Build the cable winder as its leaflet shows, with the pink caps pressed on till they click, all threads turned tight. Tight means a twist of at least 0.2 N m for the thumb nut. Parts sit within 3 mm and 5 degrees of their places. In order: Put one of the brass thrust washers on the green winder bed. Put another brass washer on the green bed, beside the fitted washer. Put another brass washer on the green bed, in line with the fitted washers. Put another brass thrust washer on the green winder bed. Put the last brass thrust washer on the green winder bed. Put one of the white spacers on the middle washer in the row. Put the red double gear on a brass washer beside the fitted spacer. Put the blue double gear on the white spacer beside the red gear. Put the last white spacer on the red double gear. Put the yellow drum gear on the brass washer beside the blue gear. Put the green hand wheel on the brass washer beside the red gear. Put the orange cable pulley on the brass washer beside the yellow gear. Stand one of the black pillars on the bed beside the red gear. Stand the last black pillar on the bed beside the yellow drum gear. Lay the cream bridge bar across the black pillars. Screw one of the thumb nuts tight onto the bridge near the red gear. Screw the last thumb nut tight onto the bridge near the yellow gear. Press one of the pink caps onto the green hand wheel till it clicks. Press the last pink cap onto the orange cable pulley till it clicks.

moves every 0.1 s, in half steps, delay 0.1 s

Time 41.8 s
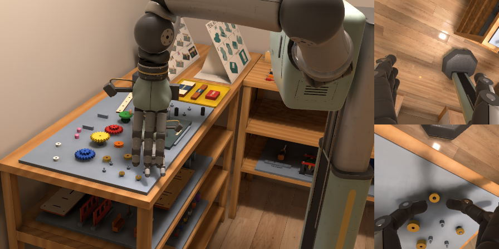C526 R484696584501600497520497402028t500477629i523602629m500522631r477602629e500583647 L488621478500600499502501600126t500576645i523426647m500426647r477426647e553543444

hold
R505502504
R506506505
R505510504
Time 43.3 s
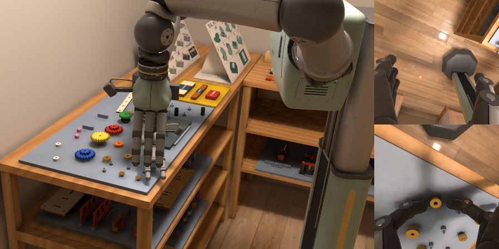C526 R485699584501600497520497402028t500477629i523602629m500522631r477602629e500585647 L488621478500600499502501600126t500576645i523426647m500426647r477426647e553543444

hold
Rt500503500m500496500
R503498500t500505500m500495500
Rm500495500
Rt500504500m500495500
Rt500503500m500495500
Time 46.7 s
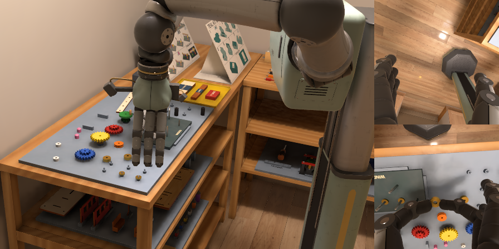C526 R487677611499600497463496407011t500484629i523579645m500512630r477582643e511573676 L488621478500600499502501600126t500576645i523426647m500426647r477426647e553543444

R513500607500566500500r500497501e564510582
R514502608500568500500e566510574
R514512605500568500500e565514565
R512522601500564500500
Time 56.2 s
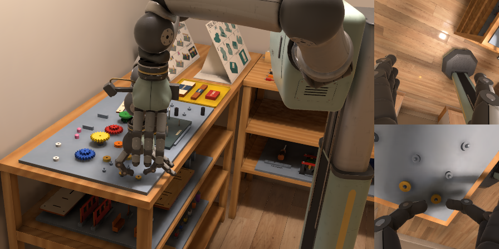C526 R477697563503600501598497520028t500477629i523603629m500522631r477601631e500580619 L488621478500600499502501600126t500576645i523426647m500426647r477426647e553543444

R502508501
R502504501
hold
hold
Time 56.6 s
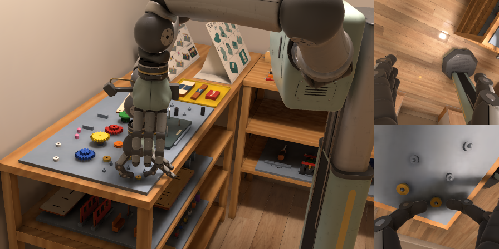C526 R477699563503600501598497520028t500477629i523603629m500522631r477601631e500582619 L488621478500600499502501600126t500576645i523426647m500426647r477426647e553543444

R502498501r500502498
Rt500504500m500496500
Rt500505500m500495500
R504498501m500495500
Rt500504500m500495500
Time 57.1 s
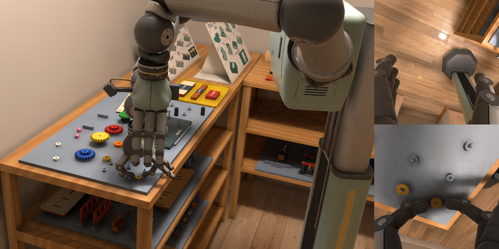C526 R477699563503600501598497520020t500480629i523603629m500518631r477600632e500582619 L488621478500600499502501600126t500576645i523426647m500426647r477426647e553543444

Rm500495500
Rt500503500m500495500
Rt500503500m500495500
Rt500504500m500495500
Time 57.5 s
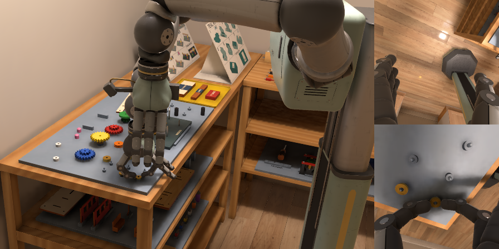C526 R477699563503600501598497520012t500483629i523603629m500513631r477600632e500582619 L488621478500600499502501600126t500576645i523426647m500426647r477426647e553543444

Rt500499500m500499500
Rt500501499i500499501m500496498r500502498
Rt500502497i500496503m500494496r500499500
Ri500495504m500495497r500498502
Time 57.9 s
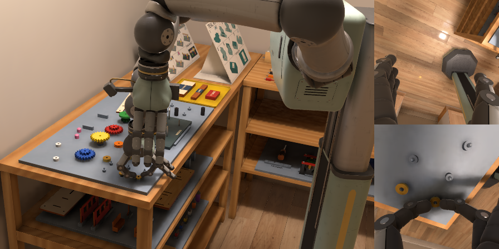C526 R477699563503600500598497520011t500483629i523602630m500512631r477599633e500582619 L488621478500600499502501600126t500576645i523426647m500426647r477426647e553543444

Rt500504498i500494505m500493497r500497502
Rt500505498i500494505m500493497r500497502
Ri500494505m500492496r500497502
Rt500506498i500493505r500498502
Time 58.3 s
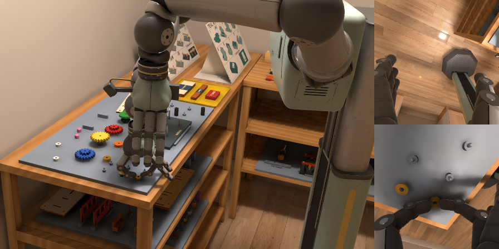C526 R477699563503600501598497520011t500483629i523596635m500511631r477592638e500582619 L488621478500600499502501600126t500576645i523426647m500426647r477426647e553543444

Rt500506497i500493505m500491495r500499500
hold
Ri500495503r500499501
R502496501r500494503
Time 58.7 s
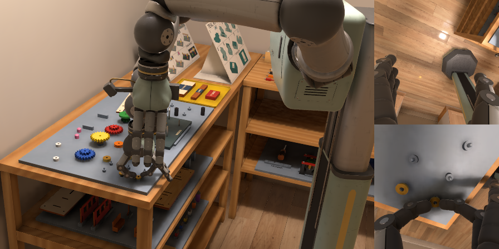C526 R477699563503600500598497520011t500483629i523589640m500511631r477589639e500582619 L488621478500600499502501600126t500576645i523426647m500426647r477426647e553543444

R502488501
R503470503i500497501r500496502
R502448504i500497502r500495502
R505432510i500496502r500495502
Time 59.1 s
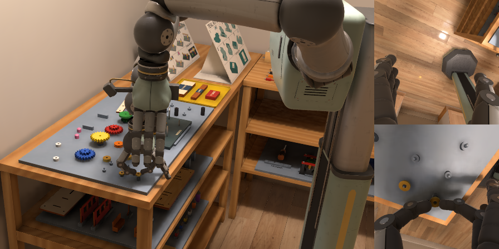C526 R477693563503600501598497520011t500483629i523584642m500511631r477584642e500577620 L488621478500600499502501600126t500576645i523426647m500426647r477426647e553543444

R508426518
R514440542r500496502
R520462568501502498500
R526480592i500498501
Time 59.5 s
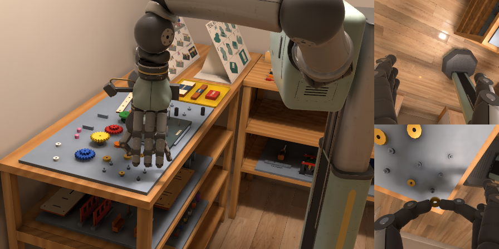C526 R479681569503600501598497520011t500483629i523581644m500511631r477579645e500570627 L488621477500600500502500600126t500576645i523426647m500426647r477426647e553543444

R530492606498504499500e509480596
R533498611498504499500e515482598
R534500613500504500500
R534498613500504500500
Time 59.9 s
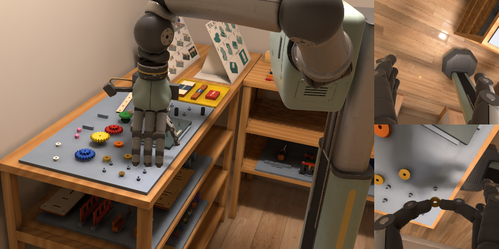C526 R486680595503600500599497517011t500483629i523580645m500511631r477578645e503564653 L488621478500600499502501600126t500576645i523426647m500426647r477426647e553543444

R534500613
R534500613501504498500e541512608
R533502611e548524609
R528512599500504500500e549538596
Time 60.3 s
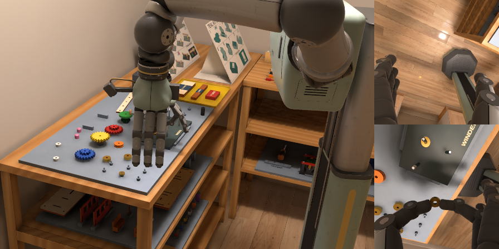C526 R493680619503600500599497514011t500483629i523580645m500511631r477577645e513566677 L488621478500600500502500600126t500576645i523426647m500426647r477426647e553543444

R524524579e543550575
R518526553e530544550
R509518529
R504510511
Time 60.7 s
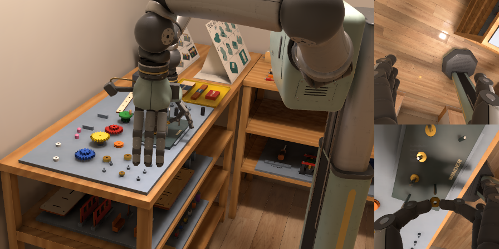C526 R496684631503600500599497513011t500483629i523580645m500511631r477577645e519573688 L488621478500600499502501600126t500576645i523426647m500426647r477426647e553544444

hold
hold
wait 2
R502500501
R499502502
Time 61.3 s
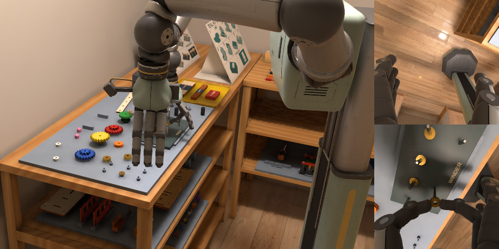C526 R496685632503600500599497513011t500483629i523580645m500511631r477577645e520574689 L488621478500600499502501600126t500576645i523426647m500426647r477426647e553543444

R499504502
R502504501
R503504500
R503504500
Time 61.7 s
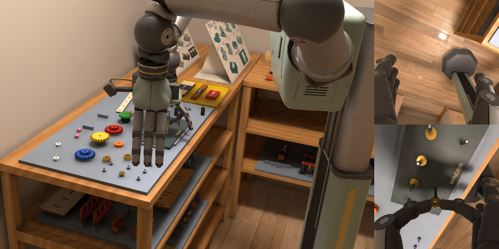C526 R496686632503600500599497513011t500483629i523580645m500511631r477577645e520575689 L488621478500600499502501600126t500576645i523426647m500426647r477426647e553543444

R503506500
R503506503
R503506503
R502508501
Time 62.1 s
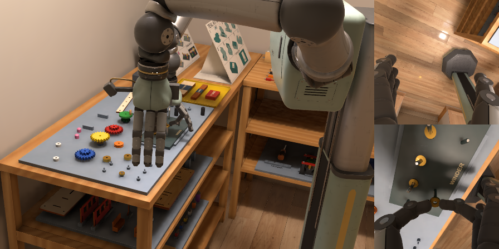C526 R496688632503600500599497513011t500483629i523580645m500511631r477577645e520576689 L488621478500600499502501600126t500576645i523426647m500426647r477426647e553543444

R502508501
R502508501
R502510501
R502510501
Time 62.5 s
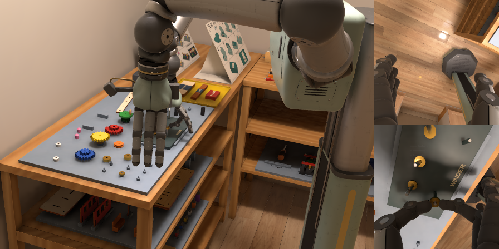C526 R496690632503600500599497513011t500483629i523580645m500511631r477577645e519577689 L488621478500600499502501600126t500576645i523426647m500426647r477426647e553543444

R502510501
R500510500
R500510500
R502510501
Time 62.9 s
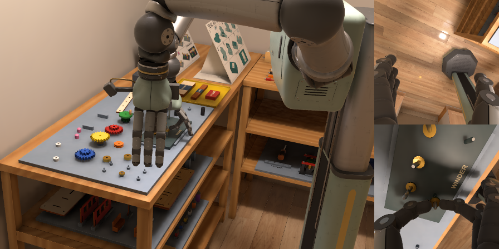C526 R496692632503600500599497513011t500483629i523580645m500511631r477577645e519578688 L488621478500600499502501600126t500576645i523426647m500426647r477426647e553543444

R502510501
R502508501
R502510501e500520500
R502510501e502526501
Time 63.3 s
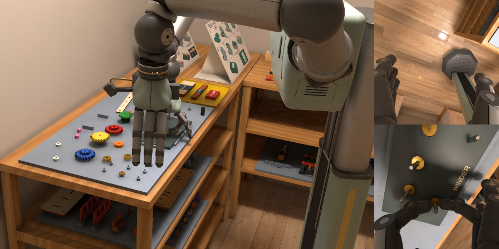C526 R496694632503600500599497513011t500483629i523580645m500511631r477577645e518580688 L488621478500600499502501600126t500576645i523426647m500426647r477426647e553543444

R502510501e500518503
R502508501e497512497
R502510501
R502510501
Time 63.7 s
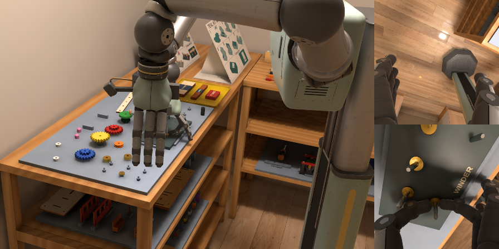C526 R496697632503600500599497513011t500483629i523580645m500511631r477577645e519584688 L488621478500600499502501600126t500576645i523426647m500426647r477426647e553543444

R502508501
R502498501
hold
hold
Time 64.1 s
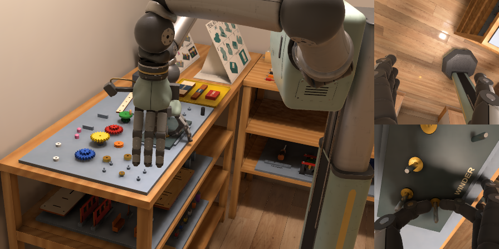C526 R496698632503600500599497513011t500483629i523580645m500512631r477577645e519584688 L488621478500600499502501600126t500576645i523426647m500426647r477426647e553543444

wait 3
Rt500505497m500492496
Rt500502499m500497499
Rt500499500m500501500
hold
